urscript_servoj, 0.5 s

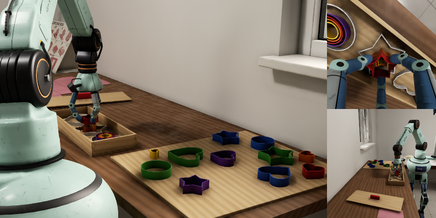R joints 40 36 99 8 42 -49, 385 -330 907, -1 2 -100, 100 6 -1, 40, tips 0 -28 146, 24 13 147, -25 14 146. Torso joints 291. Base. Camera -955 249 1325, 81 -53 -26, -54 -84 0
servoj([0.6950, 0.6197, 1.7216, 0.1323, 0.7308, -0.8512])
rq_move(182)
set_thumb([0.000, -0.028, 0.146])
set_index([0.024, 0.013, 0.147])
set_middle([-0.025, 0.014, 0.146])
set_torso([0.291])
set_base([0.000, 0.000, 0.0000])

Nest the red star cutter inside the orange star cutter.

servoj([0.6925, 0.6508, 1.7237, 0.1373, 0.6968, -0.8529])
rq_move(209)
set_thumb([0.000, -0.024, 0.145])
set_index([0.017, 0.011, 0.145])
set_middle([-0.017, 0.010, 0.144])
